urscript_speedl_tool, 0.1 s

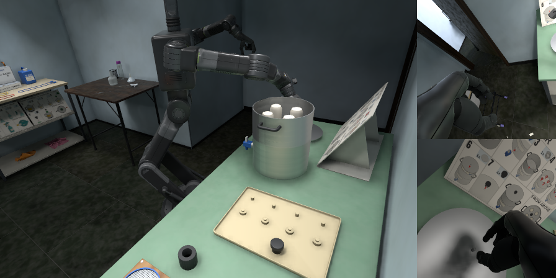R 425 565 1172, 0 100 0, 72 0 -70, 9, tips 15 30 124, 15 64 126, 6 43 74, -10 40 66, -21 39 59. L 218 303 1597, 0 100 0, -100 0 -2, 26, tips 15 -26 124, 24 -67 125, 6 -67 125, -10 -41 66, -21 -39 60. Base. Camera 641, -4 48 88, 100 8 0

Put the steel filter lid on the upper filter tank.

speedl(in_tool([0.000, 0.000, 0.000, 0.00, 0.00, 0.00]), a=5) # right
rq_move(231) # right
set_thumb([0.000, 0.000, 0.000]) # right
set_index([0.000, 0.000, 0.000]) # right
set_middle([0.000, 0.000, 0.000]) # right
set_ring([0.000, 0.000, 0.000]) # right
set_little([0.000, 0.000, 0.000]) # right
speedl(in_tool([0.001, 0.004, -0.002, 0.00, 0.00, 0.00]), a=5) # left
rq_move(187) # left
set_thumb([0.000, 0.000, 0.000]) # left
set_index([0.000, 0.000, 0.000]) # left
set_middle([0.000, 0.000, 0.000]) # left
set_ring([0.000, 0.000, 0.000]) # left
set_little([0.000, 0.000, 0.000]) # left
set_base([0.000, 0.000, 0.00])
